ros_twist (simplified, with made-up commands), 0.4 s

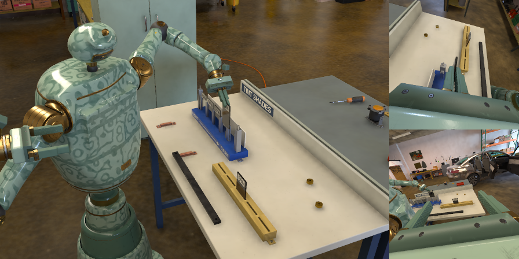R 255 -350 478, 58 81 -7, 81 -58 3, 110. L 359 440 252, 61 -49 -63, -63 -78 0, 4. Base. Camera 1016 -932 1025, -44 74 -51, 86 50 -2

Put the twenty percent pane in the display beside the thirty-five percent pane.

right_twist: {linear: {x: 0.000, y: 0.000, z: 0.000}, angular: {x: 0.00, y: 0.00, z: 0.00}}
right_gripper: {position: 0.110}
left_twist: {linear: {x: -0.088, y: 0.151, z: -0.001}, angular: {x: 0.02, y: 0.01, z: 0.02}}
left_gripper: {position: 0.000}
cmd_vel: {linear: {x: 0.000, y: 0.000}, angular: {z: 0.000}}
